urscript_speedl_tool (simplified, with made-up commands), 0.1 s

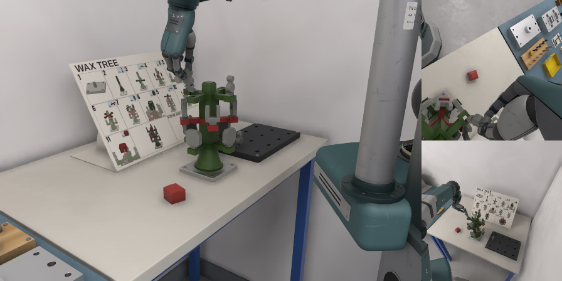R -56 147 869, 12 79 60, -49 57 -66, 2, tips 15 34 125, 16 58 125, 7 44 66. Base. Camera 1220, 0 34 94, 100 -1 0

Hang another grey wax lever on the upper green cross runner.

speedl(in_tool([0.009, -0.020, 0.027, 0.03, 0.10, 0.20]), a=5)
rq_move(255)
set_thumb([0.000, 0.000, 0.000])
set_index([0.000, 0.000, 0.000])
set_middle([0.000, 0.000, 0.000])
set_base([0.000, 0.000, 0.00])
